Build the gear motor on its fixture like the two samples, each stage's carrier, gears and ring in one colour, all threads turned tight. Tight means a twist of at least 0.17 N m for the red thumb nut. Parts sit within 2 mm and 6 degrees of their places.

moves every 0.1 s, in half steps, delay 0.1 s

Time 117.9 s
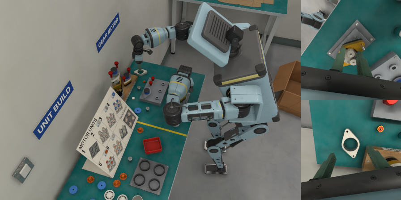C553 R472833582502600500499500400075e546774600 L542833511501600500401501484024e518776437

L500496500
L500474500
L494452501500498500500
L458448505502488501500
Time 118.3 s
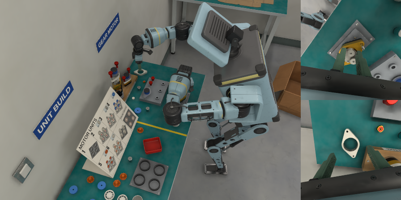C553 R472833582502600500499500400075e546774600 L542829511501600500401501484024e518773437

L416458511504476505503e497468486
L390476513506470506500e499476487
L381494516507468507500e500492493
L376506516507466507500e500502500
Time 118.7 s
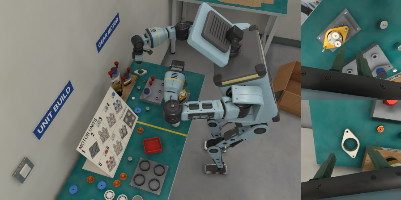C553 R472833582502600500499500400075e546773600 L523822513497600503406498466027e518769435

L376510516507466507500e500506507
L375512517510466507500e499508519
L375514517510466507504e500508524
L376516516510466507500e500508536
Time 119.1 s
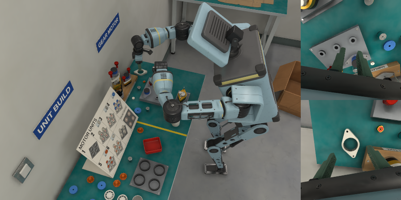C553 R472833582502600500499500400075e546774600 L495824517492599508418497442029e518770439

L378516517510466507500e503510545
L385522517510468507500e505514557
L398526516508474506500e509512562
L426532510508480503500
